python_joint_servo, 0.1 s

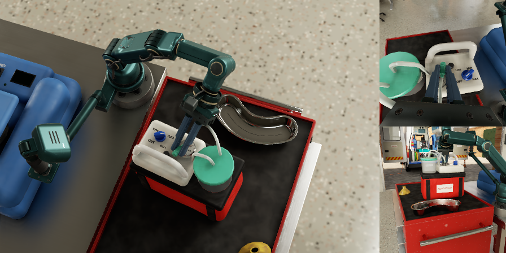R joints 8 38 46 -48 102 -86, 282 -236 229, -24 -70 -67, -94 33 -2, 13. Camera 595 -683 1589, -21 34 -92, 93 35 -8
arm.servo_j([0.138, 0.659, 0.797, -0.838, 1.786, -1.506])
arm.gripper.move(0.013)

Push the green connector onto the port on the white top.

arm.servo_j([0.155, 0.559, 0.819, -0.775, 1.770, -1.152])
arm.gripper.move(0.003)
